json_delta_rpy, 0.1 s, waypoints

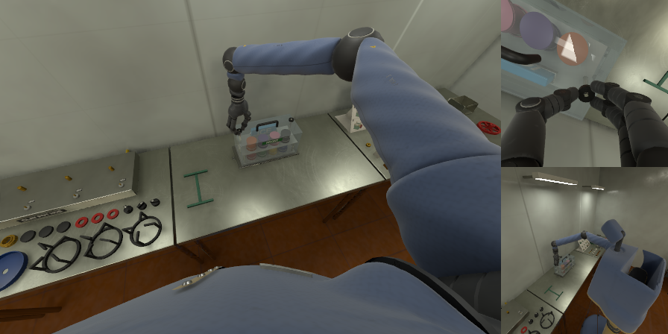R 882 23 214, 0 0 -100, -59 80 0, 18, tips 0 -21 176, 15 19 177, -15 20 178. Base. Head -2 54. Camera 133 -8 895, 58 -2 -81, -4 -100 0

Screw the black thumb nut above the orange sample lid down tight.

{"arm": {"position": {"x": 0.6, "y": 0.1, "z": 0.1}, "rotation": {"roll": 0.0, "pitch": 0.0, "yaw": -25.0}, "grip": 0.00, "thumb": {"thumb_x": 0.0, "thumb_y": 21.1, "thumb_z": -9.1}, "index": {"index_x": 0.0, "index_y": -15.1, "index_z": -5.4}, "middle": {"middle_x": 0.0, "middle_y": -16.3, "middle_z": -6.3}}, "base": {"forward": 0.1, "left": 0.0, "turn_left": 0.0}, "head": {"pan": -0.1, "tilt": 0.0}}
